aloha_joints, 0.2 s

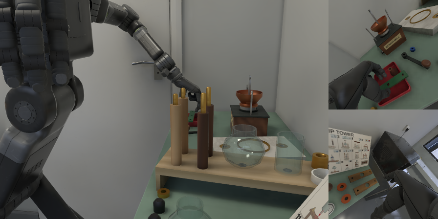R joints 116 103 -97 132 -120 104 -100, 287 -500 349, 0 0 -100, 50 -87 0, 96, tips 15 -12 123, 21 106 124, 4 106 125, -13 107 122, -28 104 102. L joints 69 82 -112 113 15 -29 78, 369 395 63, 4 0 -100, -100 3 -4, 32, tips 15 -23 124, 23 -70 125, 6 -70 125, -10 -40 66, -22 -39 60. Torso joints 374. Base. Camera 440 -759 377, -15 95 -26, 99 15 -3
[1.201, 1.439, -1.960, 1.964, 0.267, -0.504, 1.366, 0.33, 0.015, -0.023, 0.124, 0.023, -0.070, 0.125, 0.006, -0.070, 0.125, -0.010, -0.040, 0.066, -0.022, -0.039, 0.060, 2.022, 1.789, -1.686, 2.297, -2.090, 1.820, -1.749, 1.00, 0.015, -0.012, 0.123, 0.021, 0.106, 0.124, 0.004, 0.106, 0.125, -0.013, 0.107, 0.122, -0.028, 0.104, 0.102, 0.374, 0.000, 0.000, 0.000]

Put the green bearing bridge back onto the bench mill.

[1.320, 1.433, -2.083, 1.964, 0.261, -0.500, 1.389, 0.33, 0.015, -0.023, 0.124, 0.023, -0.070, 0.125, 0.006, -0.070, 0.125, -0.010, -0.041, 0.066, -0.021, -0.039, 0.060, 2.026, 1.787, -1.681, 2.295, -2.086, 1.826, -1.752, 1.00, 0.015, -0.012, 0.123, 0.021, 0.106, 0.124, 0.004, 0.106, 0.125, -0.013, 0.107, 0.122, -0.028, 0.104, 0.102, 0.372, 0.000, 0.000, 0.000]
